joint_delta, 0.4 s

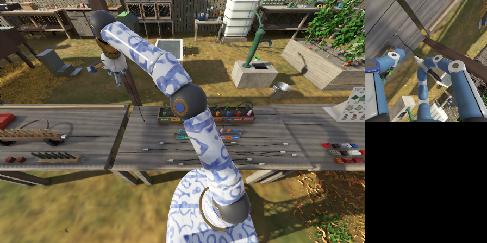R joints -29 39 36 41 -30 72 33, 554 459 513, 42 35 -84, 82 24 52, 35, tips 0 -52 146, 12 -2 142, -12 -3 142. Torso joints 587. Base. Head 0 51. Camera 16 151 826, 63 0 -78, 0 -100 0

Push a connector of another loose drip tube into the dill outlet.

R521420494642494444544485t500500500i480499488m520499489 E500500
